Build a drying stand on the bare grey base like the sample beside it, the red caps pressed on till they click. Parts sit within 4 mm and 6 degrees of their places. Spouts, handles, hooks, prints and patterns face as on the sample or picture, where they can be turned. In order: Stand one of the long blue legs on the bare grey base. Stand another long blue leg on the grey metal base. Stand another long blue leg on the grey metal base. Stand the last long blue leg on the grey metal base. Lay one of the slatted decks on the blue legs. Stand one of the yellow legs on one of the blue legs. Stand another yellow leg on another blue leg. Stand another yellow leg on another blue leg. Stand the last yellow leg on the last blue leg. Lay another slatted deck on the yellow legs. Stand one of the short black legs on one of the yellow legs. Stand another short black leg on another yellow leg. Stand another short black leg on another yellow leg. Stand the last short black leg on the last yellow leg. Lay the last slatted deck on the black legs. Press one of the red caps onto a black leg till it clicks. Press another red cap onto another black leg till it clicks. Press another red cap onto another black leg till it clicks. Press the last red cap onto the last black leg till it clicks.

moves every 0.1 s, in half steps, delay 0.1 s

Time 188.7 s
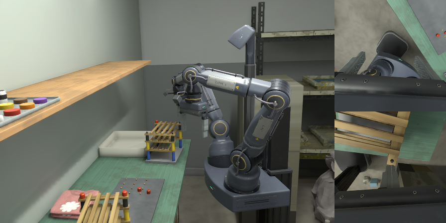C514 R515636770500600500492500600000e538556700 L523598554500600500438500579110e596557532

R478508415e589474490
R472512400498500501500e625484519
R470512392
R467512391
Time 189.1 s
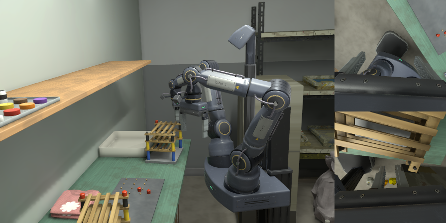C514 R509638752500600500492500600029e556551698 L523598554500600500438500579110e596557532

R467512391
R468512393
R468512388
R469512390
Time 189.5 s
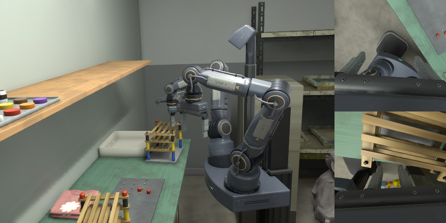C514 R502641729500600500492500600033e571553705 L523598554500600500438500579110e596557532

R470512392
R469512390
R468512388
R469512390
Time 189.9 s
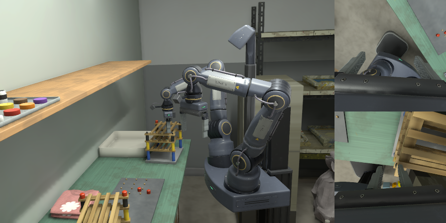C514 R496644706500600500492500600033e567552704 L523598554500600500438500579110e596557532

R468512393
R468512393
R469512390
R470512392e448492438
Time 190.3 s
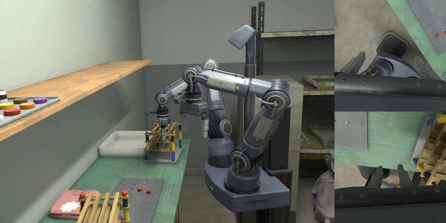C514 R489646683500600500492500600033e557550697 L523598554500600500438500579110e596557532

R468512393
R467512391
R467512391
R468512393
